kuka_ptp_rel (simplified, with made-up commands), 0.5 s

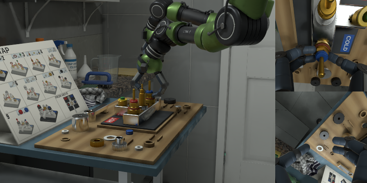R joints 6 6 100 -23 -72 -145, 548 -314 164, 0 0 -100, -75 66 0, 47, tips 0 -33 130, 12 32 130, -12 32 131. L joints -42 10 81 -28 -63 -132, 475 -80 80, -3 0 -100, 100 -2 -3, 21, tips 0 20 128, 12 -19 131, -12 -17 131. Torso joints 821. Base. Camera 52 1174 379, 34 -92 -21, -94 -35 0

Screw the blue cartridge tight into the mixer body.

R: PTP_REL {A1 -0.01, A2 0.14, A3 -0.25, A4 -0.01, A5 0.05, A6 0.03}
R: GRIP(47.6)
L: PTP_REL {A1 2.32, A2 -0.71, A3 0.78, A4 11.90, A5 4.17, A6 -19.58}
L: GRIP(5.6)
